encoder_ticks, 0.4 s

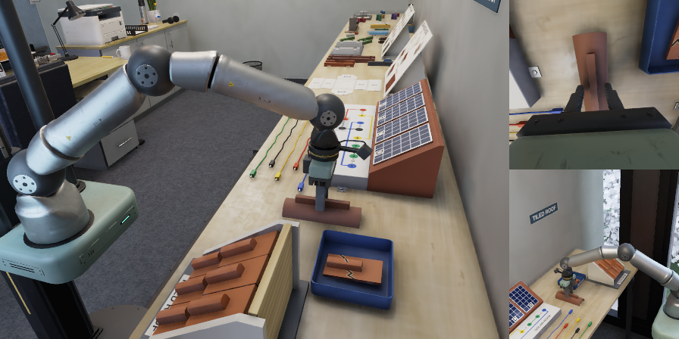R joints -19 50 -3 63 3 68 16, 670 200 44, 0 0 -100, 0 -100 0, 40. Torso joints 404. Camera 771 -515 542, -30 81 -49, 95 32 -6
1827,2616,2008,2761,2082,2819,2231,40,404

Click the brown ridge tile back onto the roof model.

1827,2616,2008,2761,2082,2819,2231,0,404
